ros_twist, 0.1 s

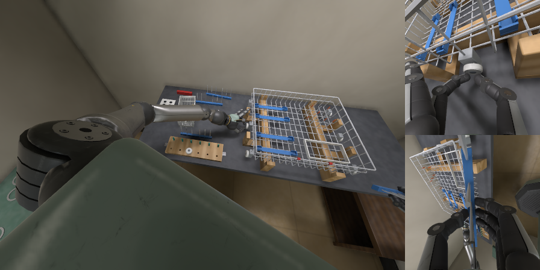R 487 -442 291, 46 46 -76, -78 -21 -60, 9, tips 0 -15 145, 23 12 146, 0 12 147, -23 11 146. L 665 90 51, 59 -56 -59, -80 -32 -50, 6, tips 0 12 143, 23 -98 133, 0 -12 145, -23 -100 132. Base. Camera 109 41 733, 45 28 -85, 54 -84 0

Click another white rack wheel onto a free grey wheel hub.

right_twist: {linear: {x: 0.000, y: 0.000, z: 0.000}, angular: {x: 0.00, y: 0.00, z: 0.00}}
right_gripper: {position: 0.000}
right_thumb: {thumb_x: 0.000, thumb_y: 0.000, thumb_z: 0.000}
right_index: {index_x: 0.000, index_y: 0.000, index_z: 0.000}
right_middle: {middle_x: 0.000, middle_y: 0.000, middle_z: 0.000}
right_ring: {ring_x: 0.000, ring_y: 0.000, ring_z: 0.000}
left_twist: {linear: {x: 0.004, y: -0.027, z: -0.003}, angular: {x: 0.00, y: 0.00, z: 0.00}}
left_gripper: {position: 0.003}
left_thumb: {thumb_x: 0.000, thumb_y: -0.034, thumb_z: -0.011}
left_index: {index_x: 0.000, index_y: 0.033, index_z: 0.029}
left_middle: {middle_x: 0.000, middle_y: 0.047, middle_z: -0.019}
left_ring: {ring_x: 0.000, ring_y: 0.030, ring_z: 0.011}
cmd_vel: {linear: {x: 0.000, y: 0.000}, angular: {z: 0.00}}
